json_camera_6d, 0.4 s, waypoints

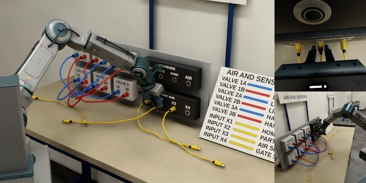R 87 54 1973, 34 66 67, 77 21 -61, 25. Base. Camera 847, -1 -93 -36
{"arm": {"position": [0.087, 0.054, 1.973], "rotation": [0.545, -0.716, 0.436, 0.767, 0.215, -0.605], "gripper": 0.025}, "base": [0.000, 0.000, 0.000]}

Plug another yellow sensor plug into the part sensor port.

{"arm": {"position": [0.072, 0.040, 1.947], "rotation": [0.548, -0.716, 0.433, 0.763, 0.215, -0.610], "gripper": 0.025}, "base": [0.000, 0.000, -0.001]}
